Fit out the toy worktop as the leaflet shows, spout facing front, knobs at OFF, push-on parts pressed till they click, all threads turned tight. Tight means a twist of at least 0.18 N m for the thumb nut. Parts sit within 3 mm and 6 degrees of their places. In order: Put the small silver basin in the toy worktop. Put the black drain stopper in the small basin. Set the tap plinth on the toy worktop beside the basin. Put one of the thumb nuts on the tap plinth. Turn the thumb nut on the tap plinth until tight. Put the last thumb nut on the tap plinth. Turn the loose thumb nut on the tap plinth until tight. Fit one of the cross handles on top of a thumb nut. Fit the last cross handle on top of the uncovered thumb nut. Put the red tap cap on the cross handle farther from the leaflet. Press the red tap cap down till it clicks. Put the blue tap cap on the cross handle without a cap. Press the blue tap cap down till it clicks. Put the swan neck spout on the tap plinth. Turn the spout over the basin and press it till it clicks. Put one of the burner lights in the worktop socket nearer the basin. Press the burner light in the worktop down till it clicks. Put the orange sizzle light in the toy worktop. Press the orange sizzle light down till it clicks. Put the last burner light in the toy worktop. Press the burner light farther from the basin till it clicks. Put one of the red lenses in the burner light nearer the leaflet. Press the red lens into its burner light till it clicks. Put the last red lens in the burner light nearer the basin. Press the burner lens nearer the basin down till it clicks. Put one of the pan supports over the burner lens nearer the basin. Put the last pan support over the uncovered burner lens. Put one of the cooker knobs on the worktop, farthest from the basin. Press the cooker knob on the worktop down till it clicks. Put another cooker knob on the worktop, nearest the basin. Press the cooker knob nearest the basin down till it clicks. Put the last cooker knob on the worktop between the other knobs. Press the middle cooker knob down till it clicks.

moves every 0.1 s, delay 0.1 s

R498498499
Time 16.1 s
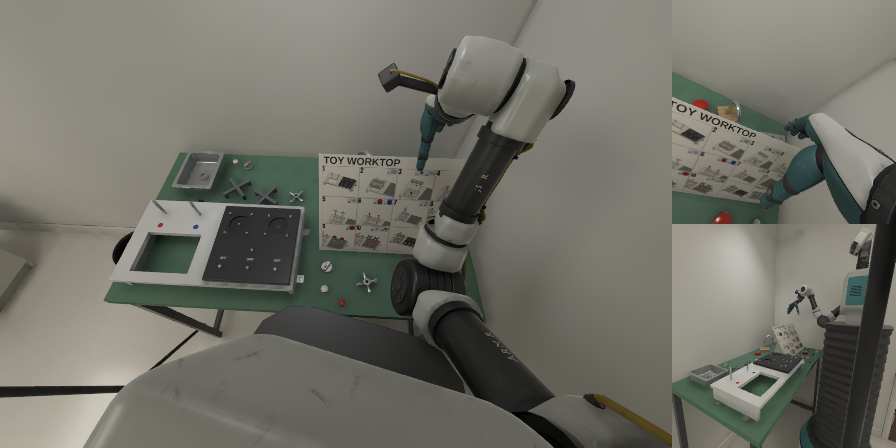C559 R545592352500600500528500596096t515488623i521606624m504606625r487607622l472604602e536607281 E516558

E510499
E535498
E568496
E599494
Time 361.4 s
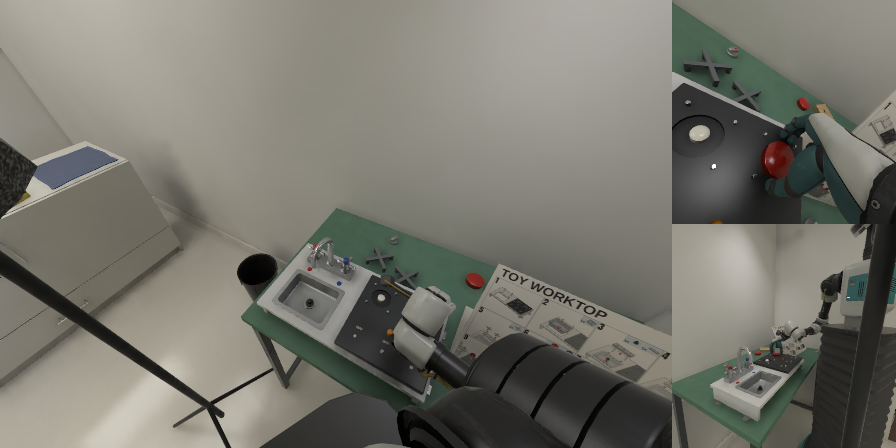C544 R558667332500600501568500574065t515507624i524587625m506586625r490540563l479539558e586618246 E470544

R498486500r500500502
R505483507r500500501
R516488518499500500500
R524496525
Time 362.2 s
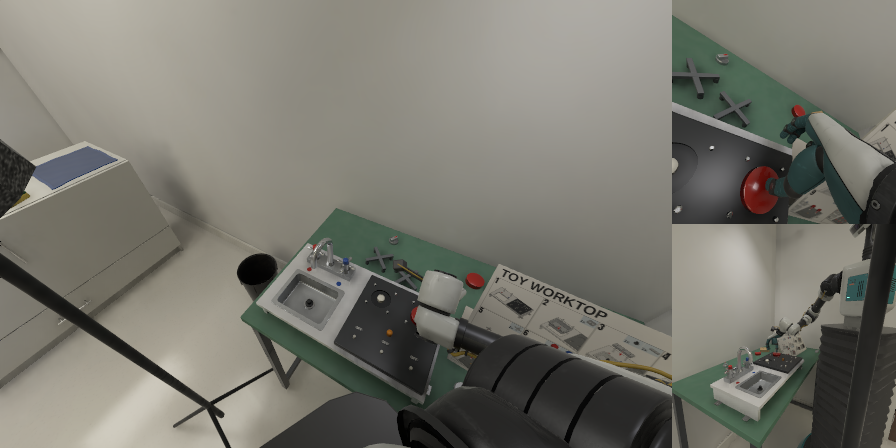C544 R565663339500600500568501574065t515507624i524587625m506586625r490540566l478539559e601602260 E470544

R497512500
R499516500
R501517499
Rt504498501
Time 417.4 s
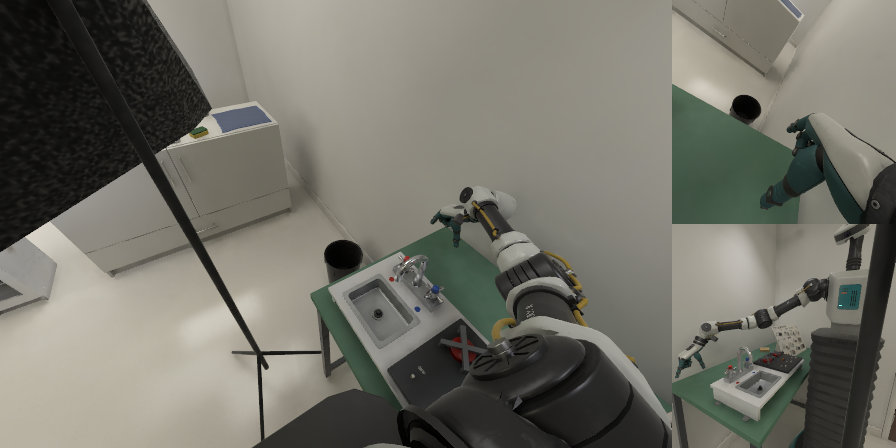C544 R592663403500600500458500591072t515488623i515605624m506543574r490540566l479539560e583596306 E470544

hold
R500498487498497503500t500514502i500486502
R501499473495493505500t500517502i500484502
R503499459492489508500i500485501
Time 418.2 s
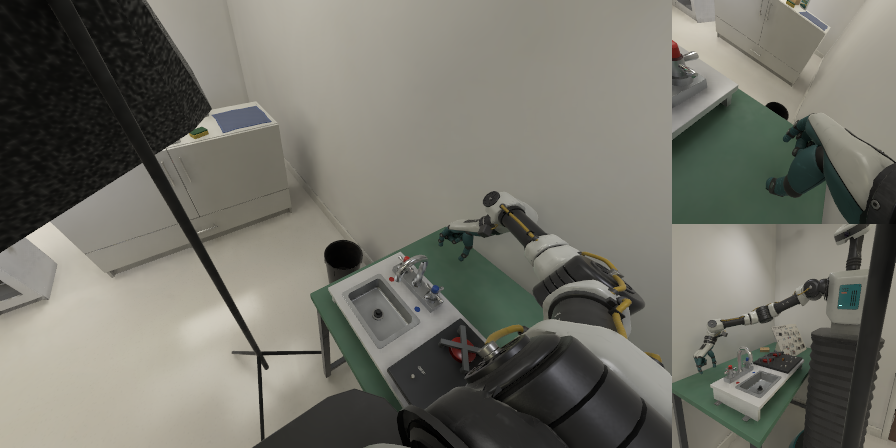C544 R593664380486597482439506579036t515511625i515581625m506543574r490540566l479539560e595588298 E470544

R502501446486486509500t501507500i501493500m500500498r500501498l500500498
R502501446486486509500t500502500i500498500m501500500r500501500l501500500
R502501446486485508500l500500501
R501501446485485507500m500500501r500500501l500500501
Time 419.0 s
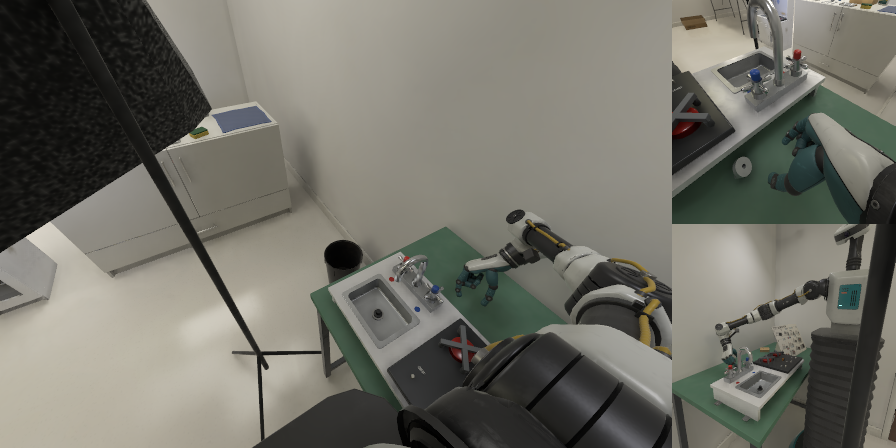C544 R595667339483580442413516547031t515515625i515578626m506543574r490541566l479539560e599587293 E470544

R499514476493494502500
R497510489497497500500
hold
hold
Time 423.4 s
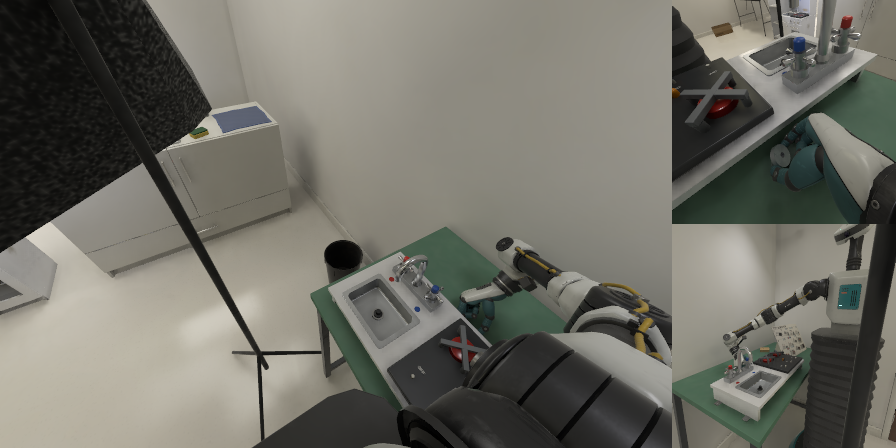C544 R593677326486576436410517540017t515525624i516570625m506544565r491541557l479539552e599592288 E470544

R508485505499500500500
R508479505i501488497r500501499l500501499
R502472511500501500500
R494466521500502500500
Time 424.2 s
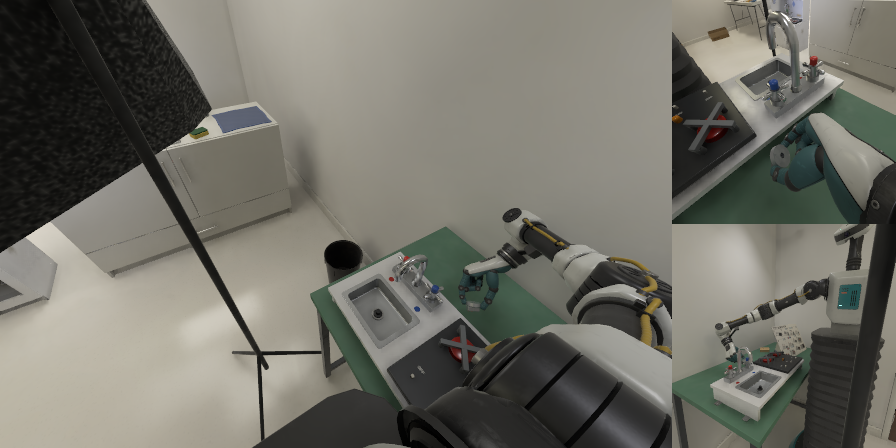C544 R590659342483575436412517544017t515525624i515569625m506545563r490542556l478541551e598586296 E470544

R468469538500505499500
R466469536500505500500
R463469532500505500500
R460468529500506500500
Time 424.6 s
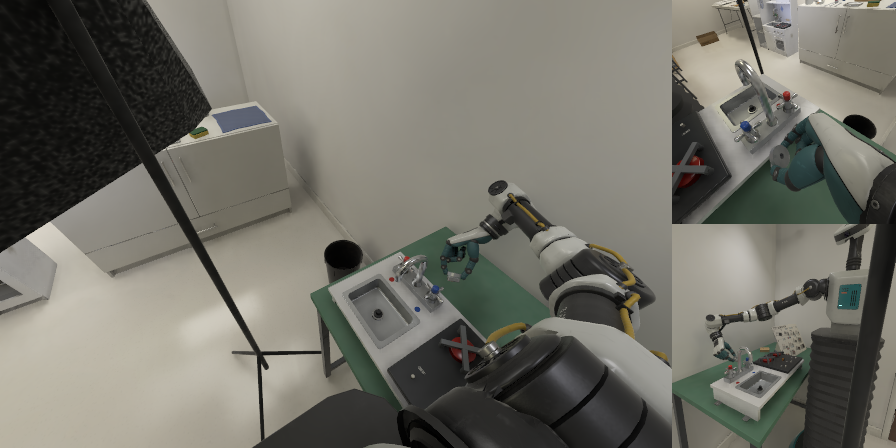C544 R578647357479575437415517549017t515525624i515569625m506545563r490542556l478541551e592587303 E470544

R458468524500506500500
R456467521500506500500
R454467517501506500500
R452467512501507500500
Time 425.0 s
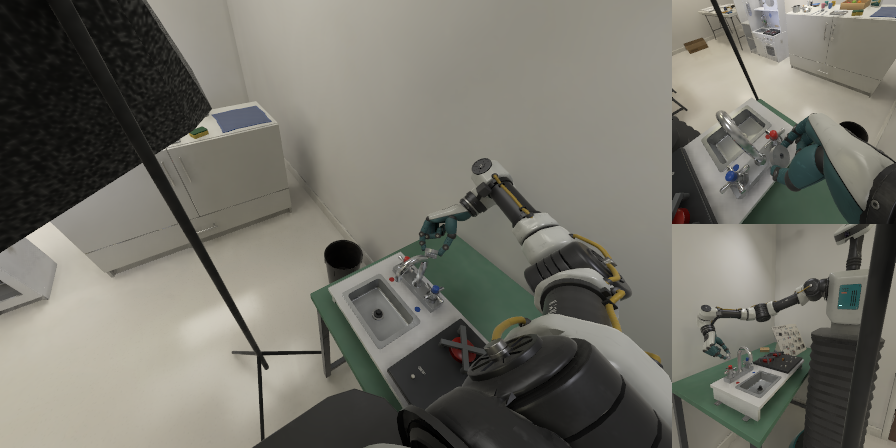C544 R562636367475575439419518556017t515525624i515569625m506545563r490542556l478541551e590587305 E470544

R456471506500507500500
R465477502500505500500
R479485500500503501500
R490492499
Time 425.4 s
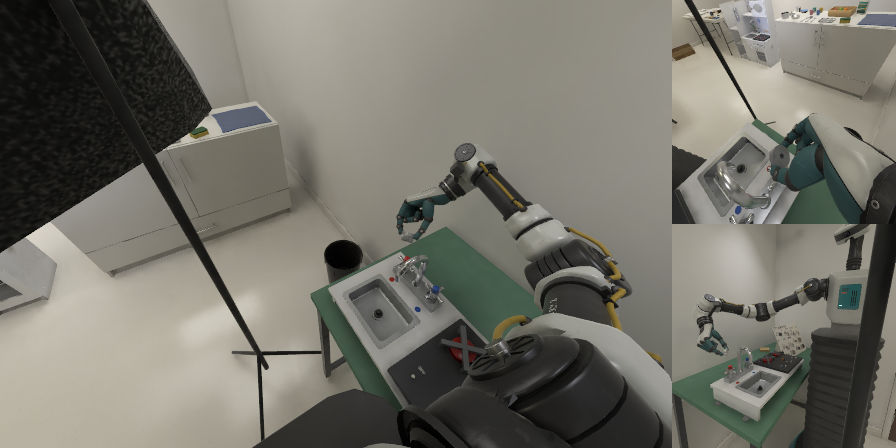C544 R547626370471576441423518561017t515525624i515569625m506545563r490542556l478541551e591586305 E470544

hold
hold
hold
hold
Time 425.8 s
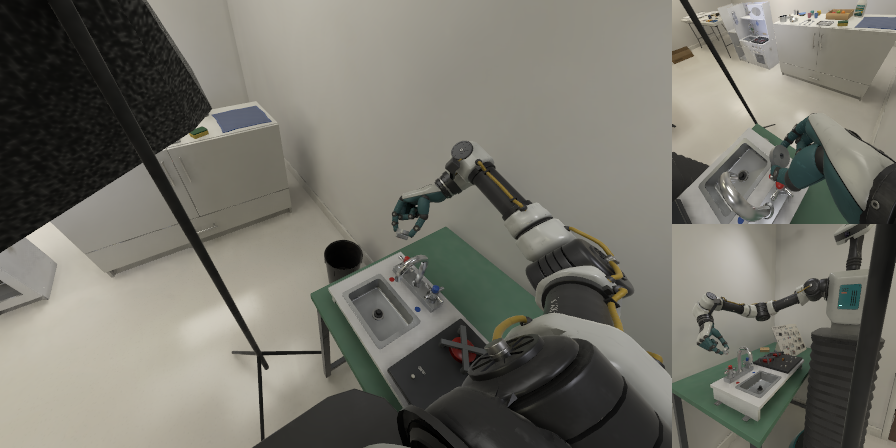C544 R545625370469575442424517562017t515525624i515569625m506545563r490542556l478541551e591586305 E470544

hold
R500499499
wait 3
R499496498
R499490498e499493500
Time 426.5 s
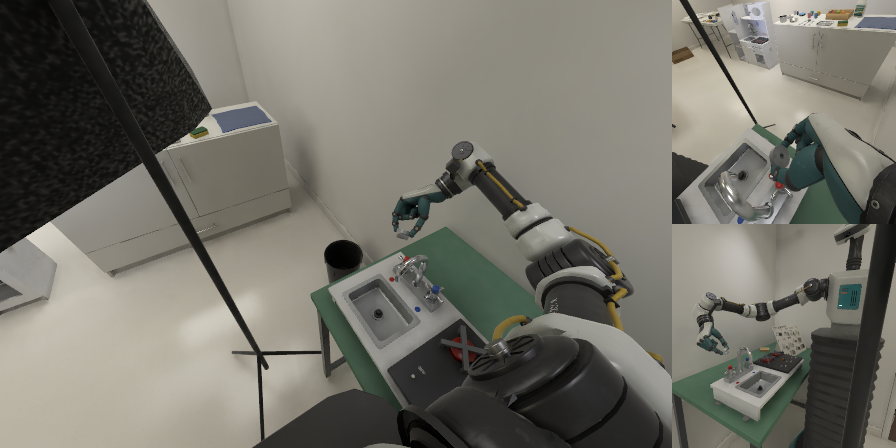C544 R546625370469575442424517562017t515525624i515569625m506545563r490542556l478541551e591586305 E470544

R499484499e499487500
R499482499e498485501
R499489498e497491501
hold
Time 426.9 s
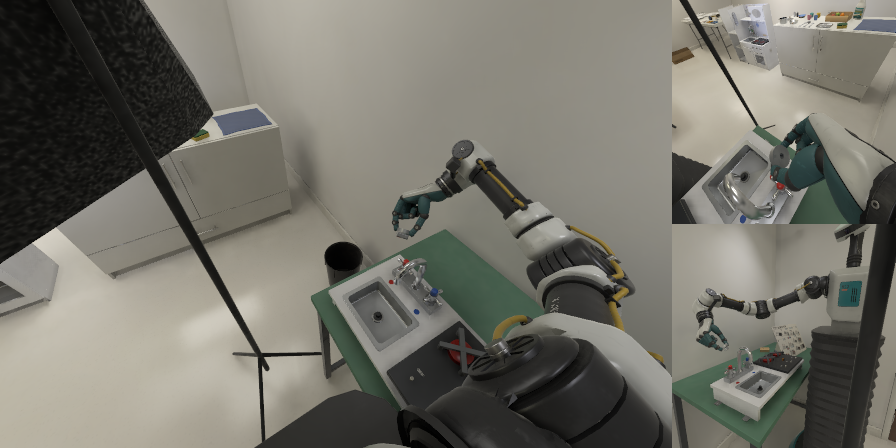C544 R545624370469575442424517562017t515525624i515569625m506545563r490542556l478541551e591585305 E470544

hold
hold
hold
hold
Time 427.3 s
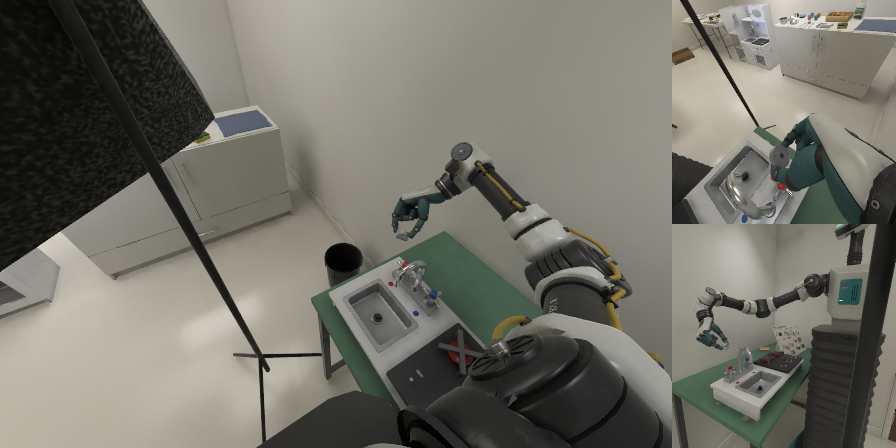C544 R545625370469575441424517562017t515525624i515569625m506545563r490542556l478541551e591586305 E470544

R499498499 B500500499
B497502494
B493505485
B489508475
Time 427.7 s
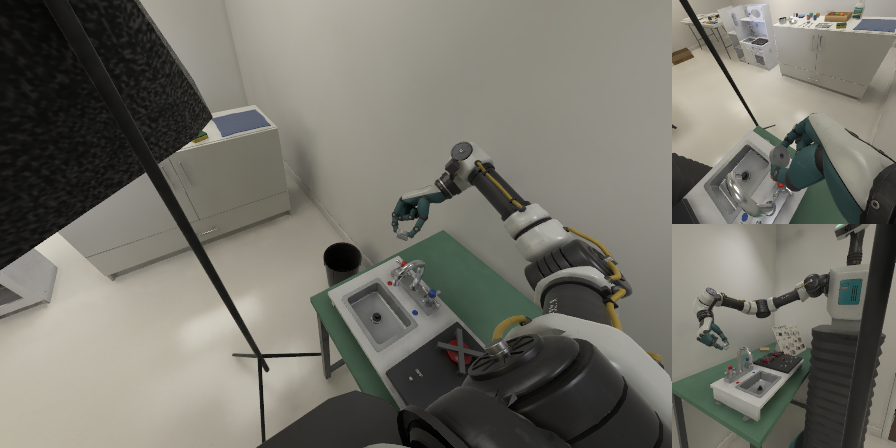C544 R545626370469575441424517562017t515525624i515569625m506545563r490542556l478541551e591586304 E470544

B486511466
B482515458
B478518449
B475520441
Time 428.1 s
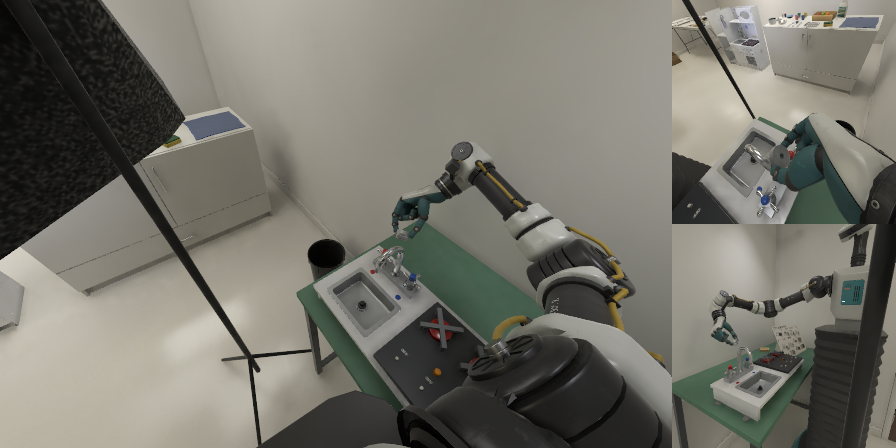C544 R545625370470575441424517562017t515525624i515569625m506545563r490542556l478541551e591586304 E470544

B473522435
B470525428
B468527424
B467528420
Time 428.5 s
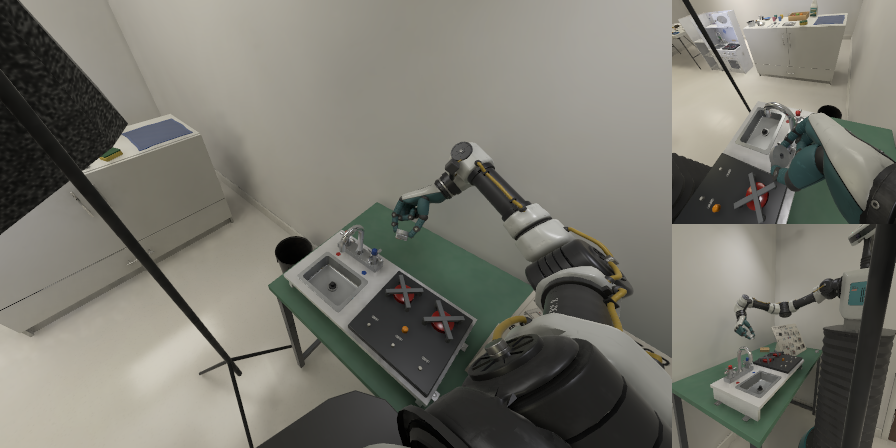C544 R545625370469575441424517562017t515525624i515569625m506545563r490542556l478541551e590586304 E470544

R499497497 B466529418
B465530415
Rt500513497r500501499l500501500 B465530415
B466529416
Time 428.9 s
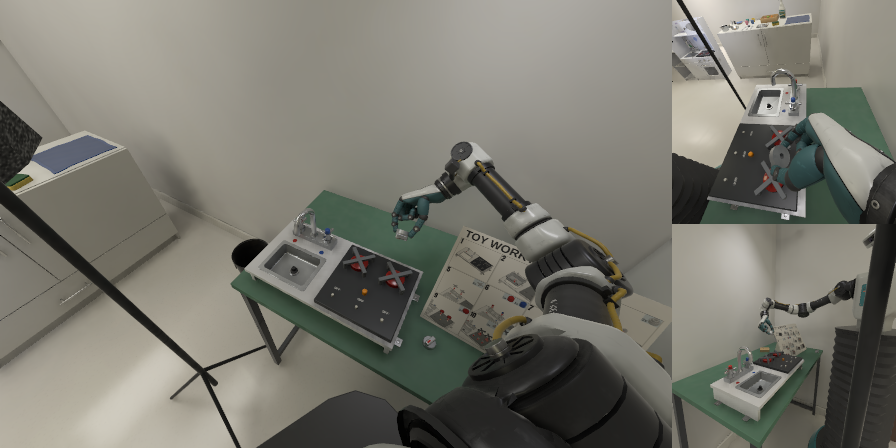C544 R545625370469575442424517562017t515525624i515569625m506545563r490543556l478541551e590586305 E470544

B467528420
R498499500500500499500 B468527422
B469526426
R498499500 B471524430
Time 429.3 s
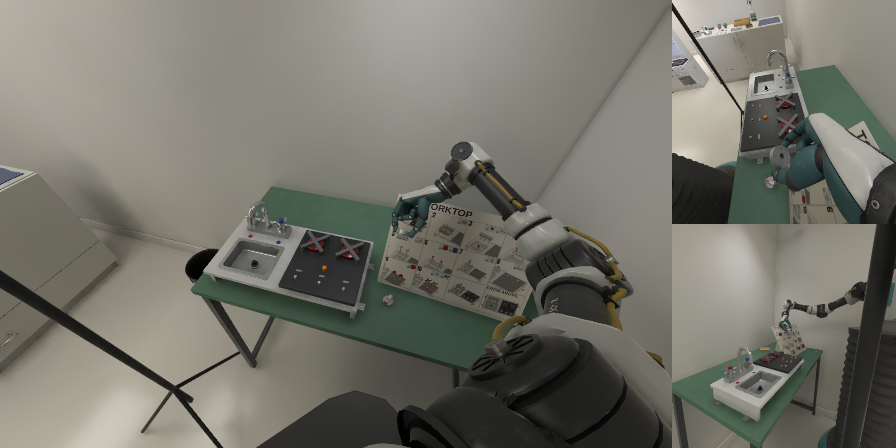C544 R545625370470575442424517562017t514526624i515569625m506545563r490543556l478542551e591586305 E470544

B474522437
B477519444
B479517452
B483513460
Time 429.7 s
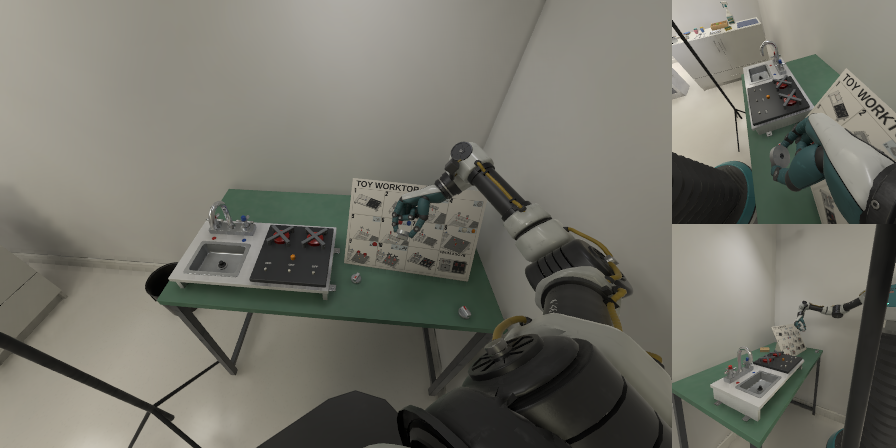C544 R545625371470575442424517562017t514526624i515569625m506545563r490543556l478542551e591586306 E470544

B487510470
B491507479
B495504489
hold
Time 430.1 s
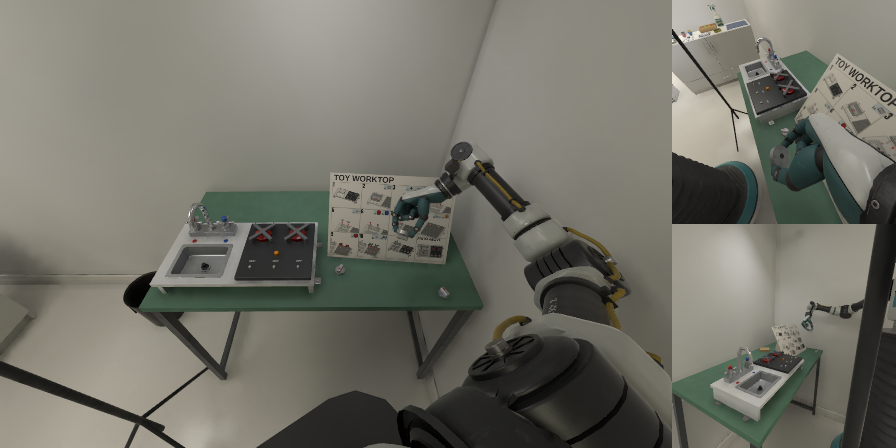C544 R545625371470575442424517562017t514526624i515569625m506545563r490543556l478542551e591586306 E470544

hold
hold
hold
hold
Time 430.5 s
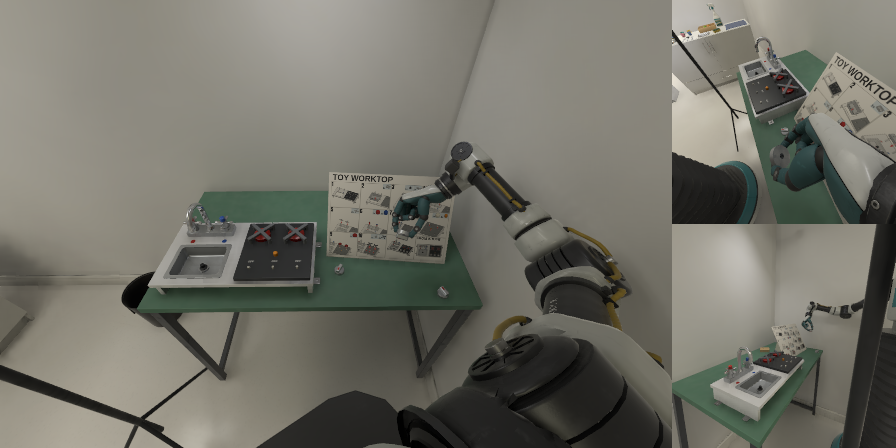C544 R545625370470575442424518562017t514526624i515569625m506545563r490543556l478542551e591586305 E470544

hold
R499510498500503500500
R500525499500506500500
R500540498500510500500
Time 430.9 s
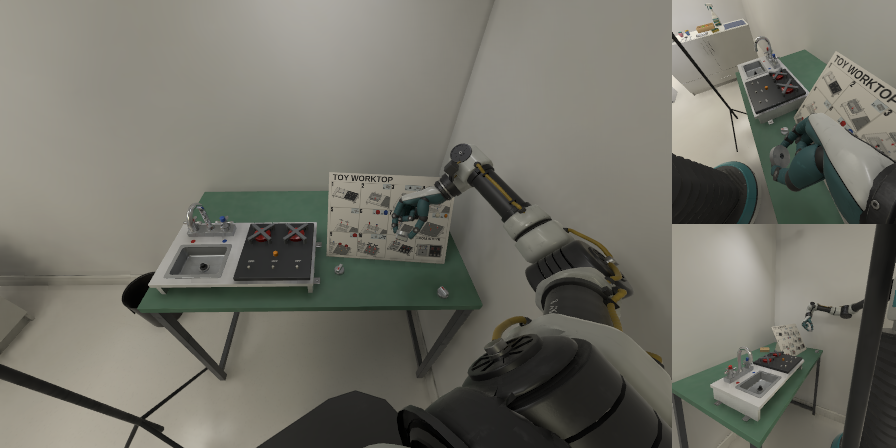C544 R545630370468575443426518565017t514526624i515569625m506545563r490543556l478542551e591587304 E470544

R500547498500512500500
R500552498500513500500
R499554498501513500500
R500553498501514500500
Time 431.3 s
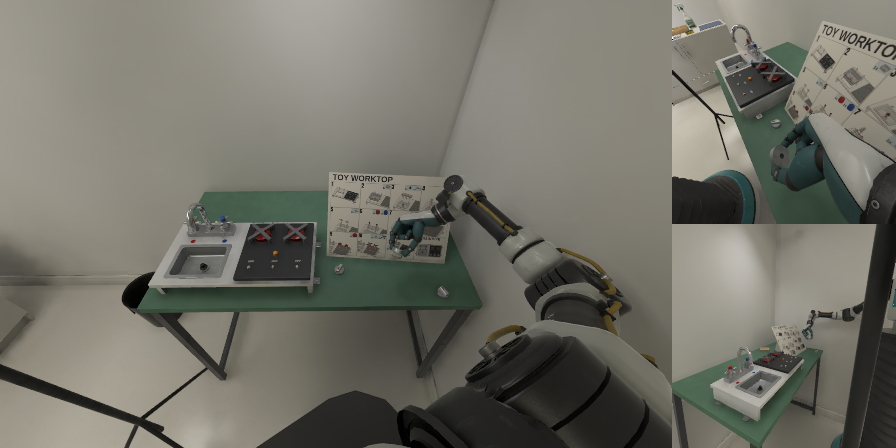C544 R545649370459575448437518576017t514526624i515569625m506545563r490543556l478542551e591594299 E470544

R500553498501514500500
R500552498500513500500
R499552498500513499500t502513497
R499542498501509499500
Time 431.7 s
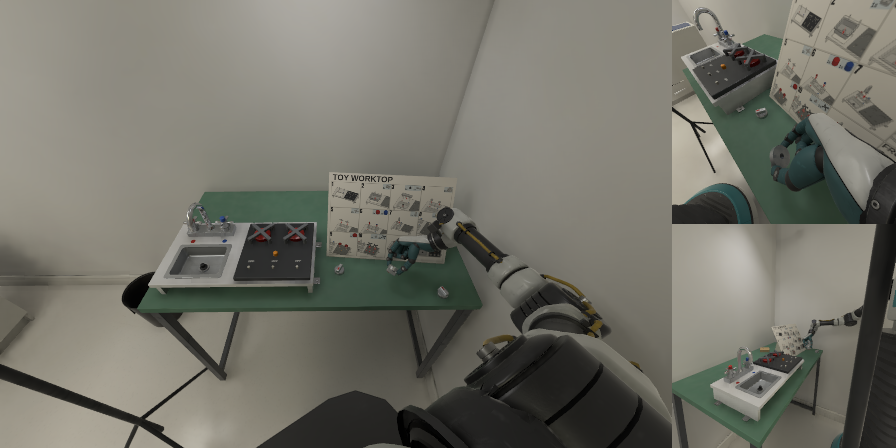C544 R545671370450575457452518586017t515526624i515569625m506545563r490543556l478542551e586604295 E470544

R499529498501506499500
R499514499
hold
hold
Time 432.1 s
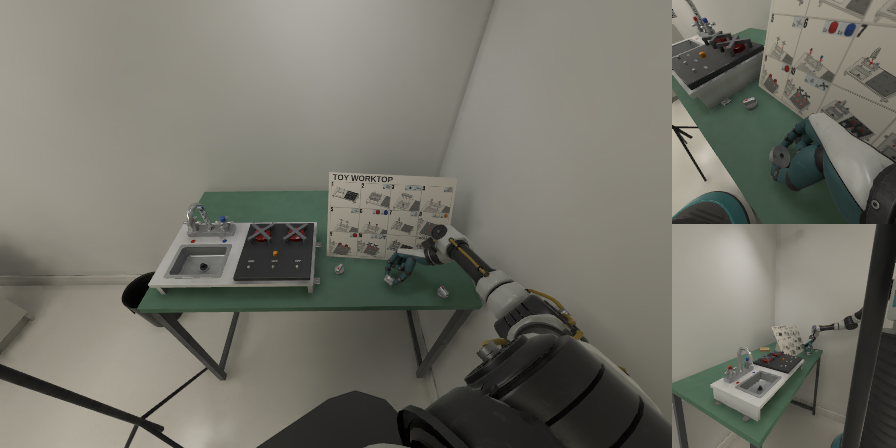C544 R545679370448576460457517588017t515526624i515569625m506545563r490543556l478542551e582608294 E470544

R499498499
hold
R500501500
R500506501
R500508501
R499507500
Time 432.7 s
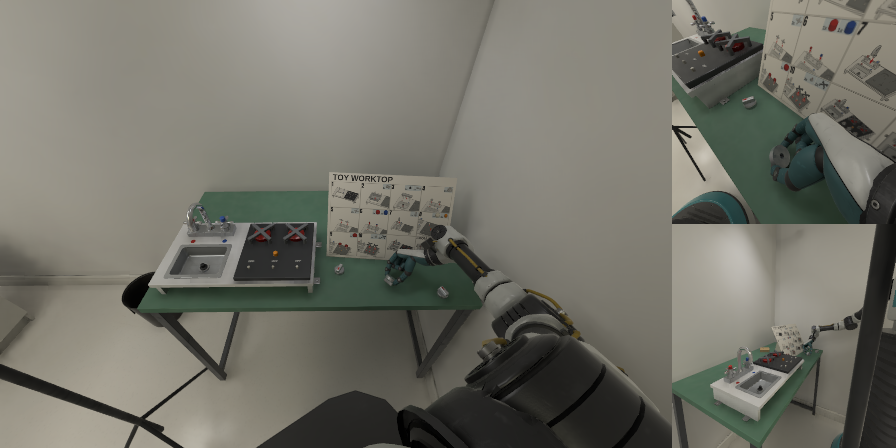C544 R545681371448576460457517588017t515526624i515569625m506545563r490543556l478542551e580609295 E470544

R499504499
hold
hold
Rt500509498i501492498
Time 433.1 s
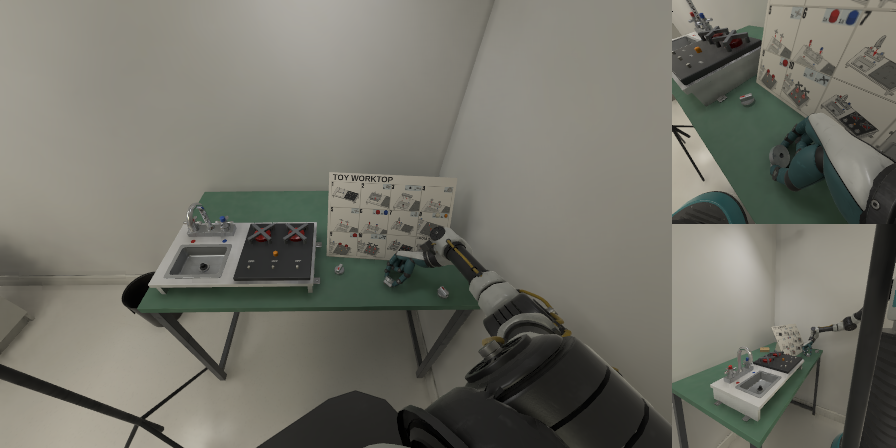C544 R545682371448576460457517588016t516526624i515569625m506545563r490543556l478542551e579610296 E470544

Rt500503499i500497499
Rt500499500i500501500
Rt500497500i500503500
Rt500495500i500505500
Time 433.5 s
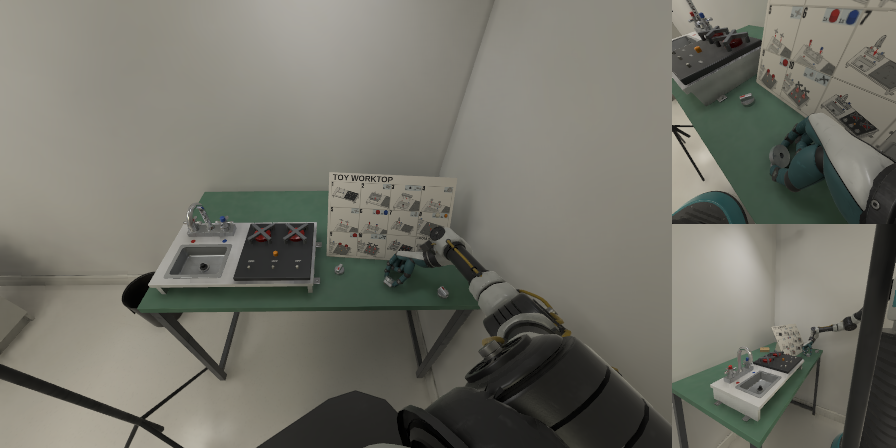C544 R545683371448576460457517588019t516524624i515571625m506545563r490543556l478542551e579610296 E470544

Rt499487500i500511500m500499505r500498504l501498504
Rt499489500i500508500m500498507l500499503
R499498499t499493500m500498508r500498507l501498506
Rm500500506r500500504l500499503
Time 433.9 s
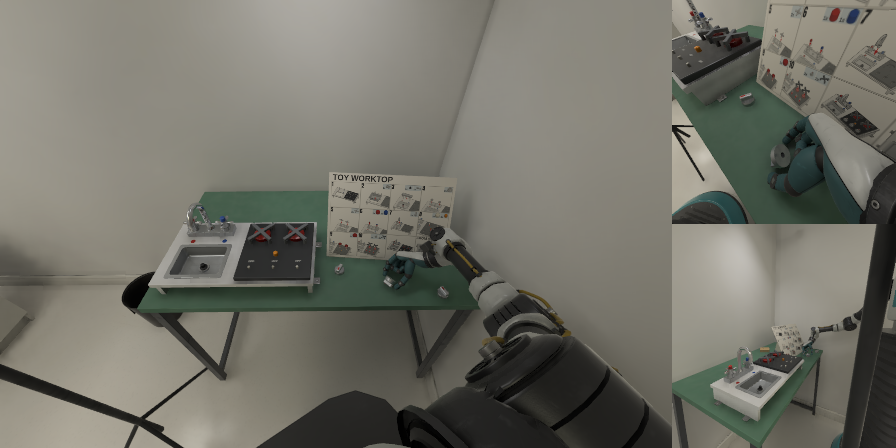C544 R545683370448576460457517588034t515513624i515580625m506543570r490541560l478540554e579610295 E470544

Rm500501504r500500503l500500503
Rt500501500r500500502l500500502
R500497500r500500502
R502495501m500500501r500500502
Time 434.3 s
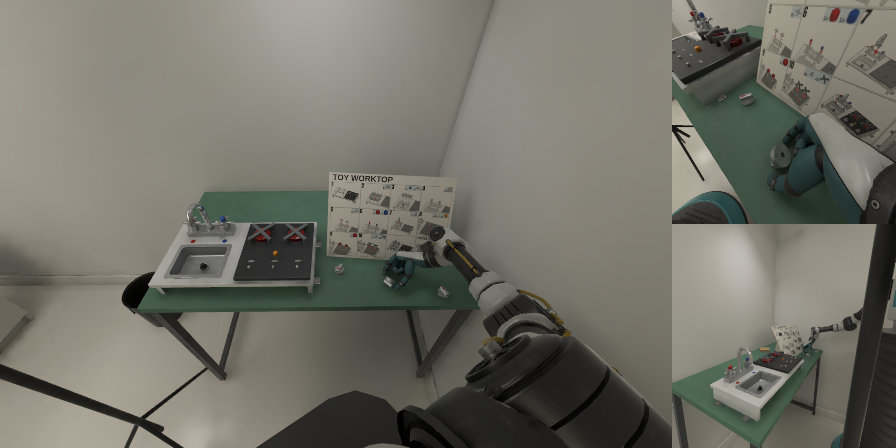C544 R545683371448576460457517588034t515513624i515580625m506544573r490541564l478540558e579610296 E470544

R505489503r500500502l501500501
R507484505
R509479507r500499501
R509477507l500499501
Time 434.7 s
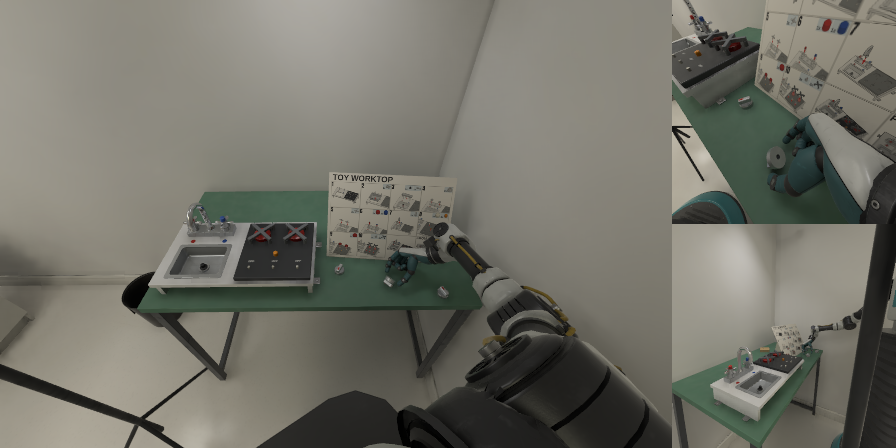C544 R548678373448576460457517588034t515513624i515580625m506543574r490541566l479540559e581607297 E470544

R507482505
hold
hold
hold
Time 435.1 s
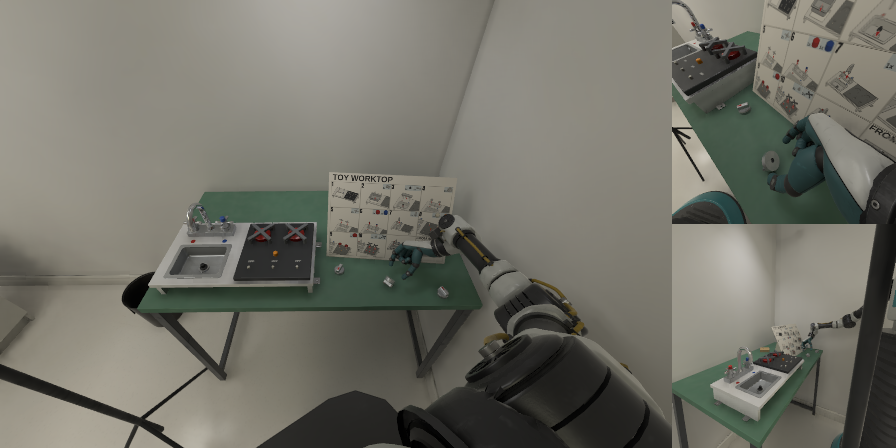C544 R550674374448576460457517588034t515513624i515580625m506543574r490540566l479539560e583605297 E470544

R496497497503497495500t500498500i500502500
R494496495507495489500
R490494492513491481500
R487494489517489475500
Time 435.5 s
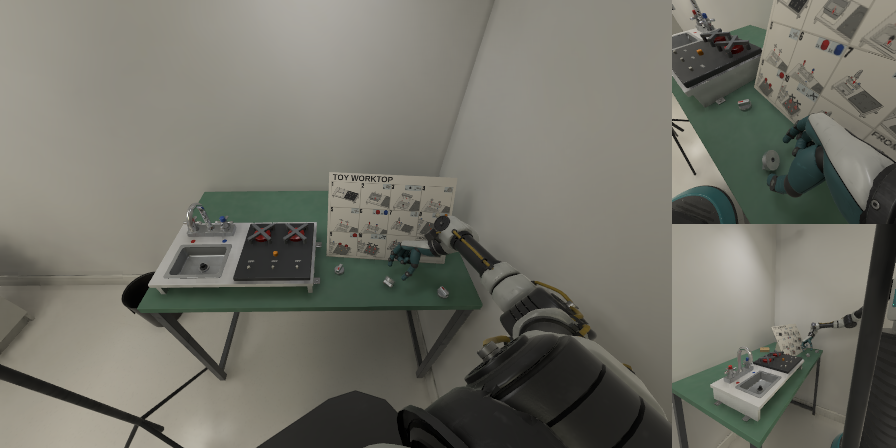C544 R549674373461585464453516587036t515512624i515582625m506543574r490540566l479539560e586605293 E470544

R485493488521487473500
R485494488522486473500
R485494488523486474500
R485496488525487475500
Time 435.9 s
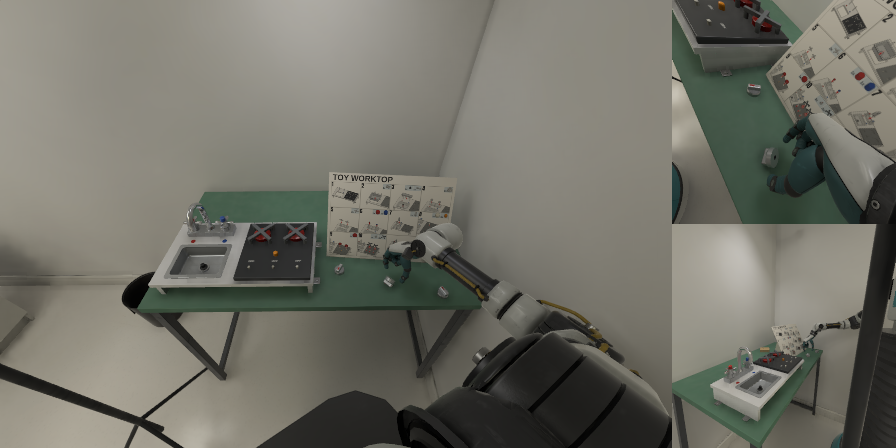C544 R545672370500599487443511581037t515512624i515582625m506543574r490540566l479539560e589610283 E470544

R486497488526487476500
R487499487527487476500
R488501487527486477500
R489504488527487479500
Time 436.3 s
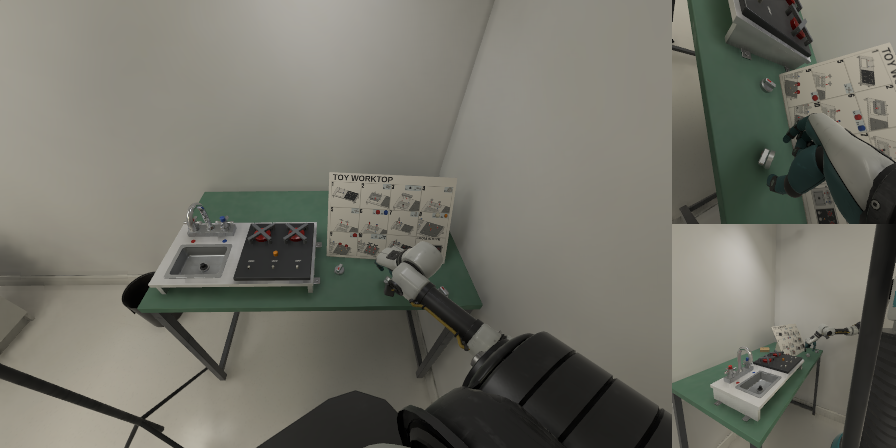C544 R541672366529593524431503573037t515512624i515582625m506543574r490540566l479539560e580622267 E470544

R492508491521490484500
R495512494513494490500
R498509498506497495500
R499505500
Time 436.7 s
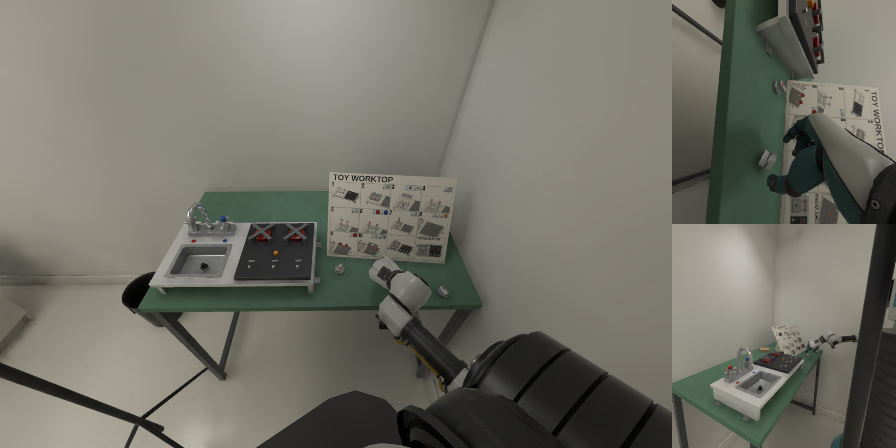C544 R539675365539580545425500566037t515512624i515582625m506543574r490540566l479539560e572628257 E470544

hold
hold
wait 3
R499499501
hold
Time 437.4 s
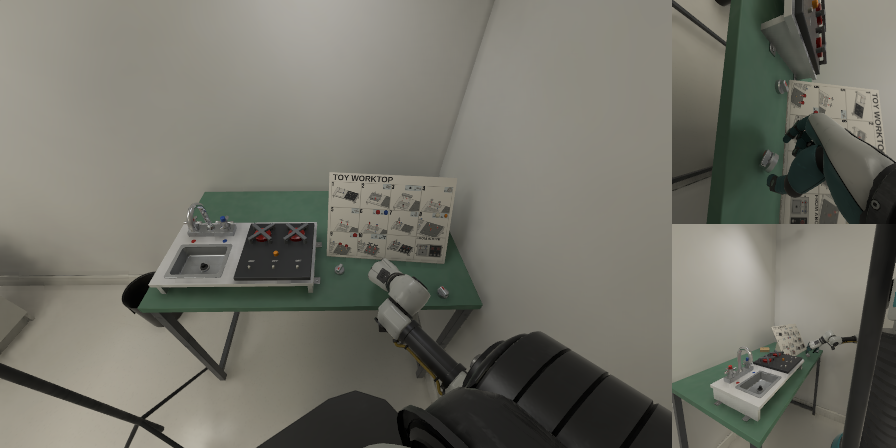C544 R539675365539580545425500566037t515512624i515582625m506543574r490540566l479539560e572628257 E470544

hold
hold
R500502504500505500500t500504500i500496500
R502506509500510500500t500505500i500495500
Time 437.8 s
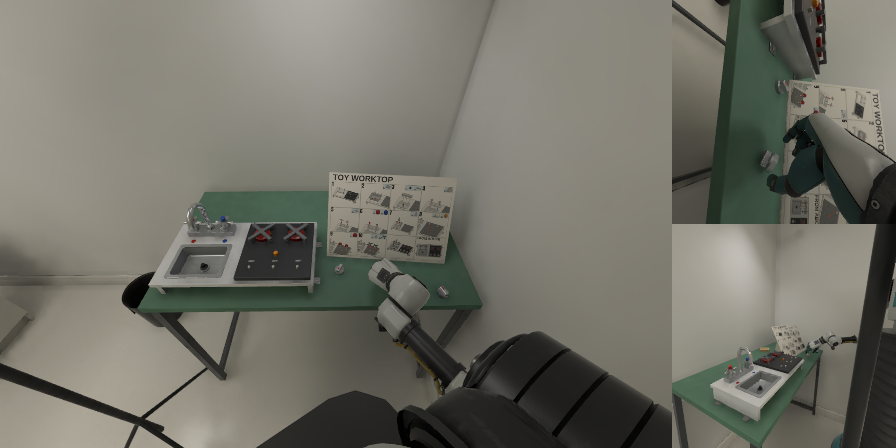C544 R540676365540580545426500567036t515512624i515582625m506543574r490540566l479539560e571628257 E470544

R502509511500514500500t500504500i500496500
R503510510500513499500t500504500i500496500
R505512509500509499500t500499500i500499500
R507512508t500499500i500501500
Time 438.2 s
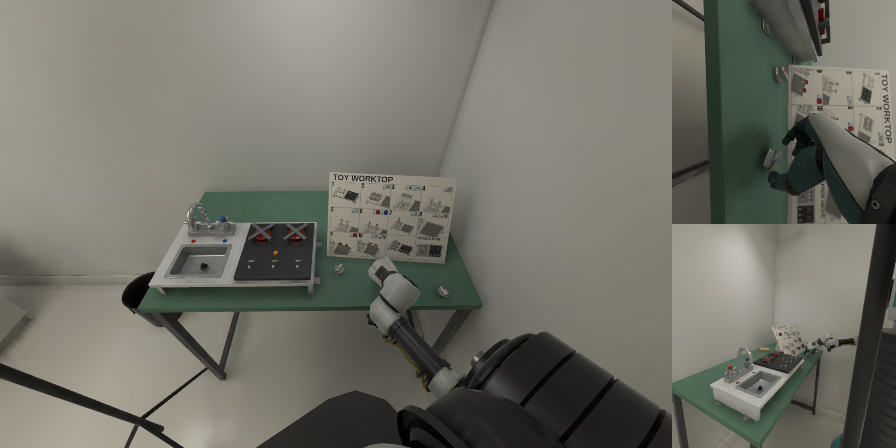C544 R542680369547580537437500578029t515517624i515577625m506543574r490540566l479539560e564631260 E470544

R506510505t500499500i500501500
R504506503
hold
hold
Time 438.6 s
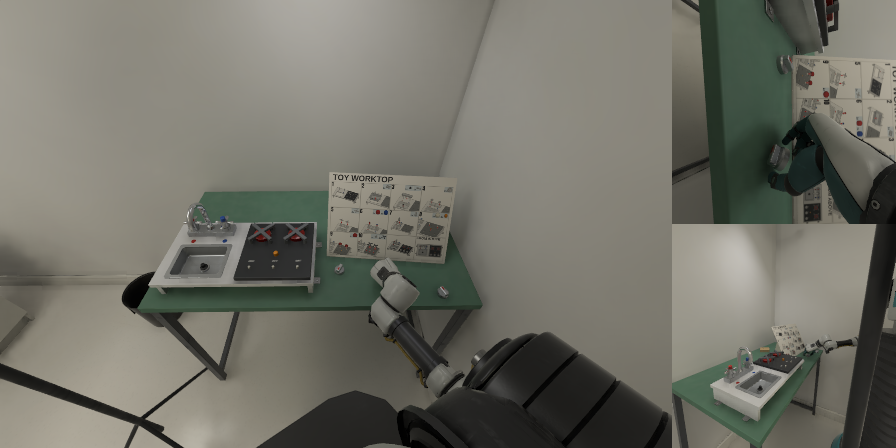C544 R543683371547580537438500578030t515516624i515578625m506543574r490540566l479539560e563631262 E470544

hold
Rt500505500i500496500
hold
Rt500505500i500496500
Rt500504500i500496500
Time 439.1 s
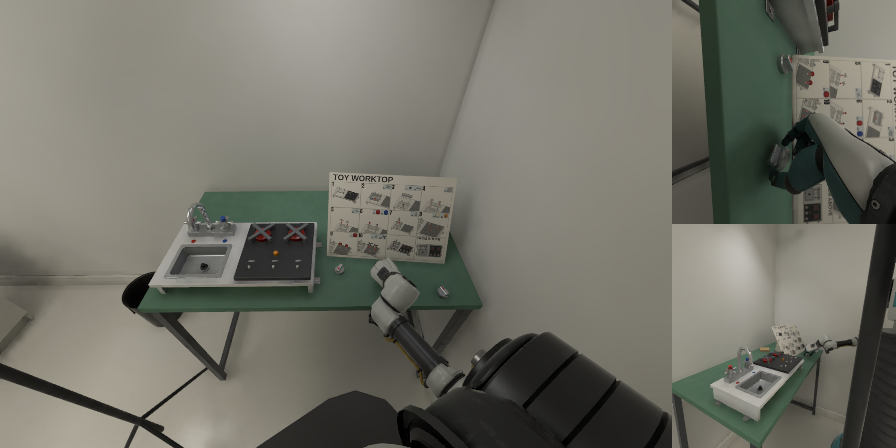C544 R543683371547580537438500578024t515520624i515574625m506543574r490540566l479539560e564631262 E470544

Rt500504500i500496500
Rt500504500i500496500
Rt500504500i500496500
Rt499500500i500501500
Rt500504499i501496499m500500499
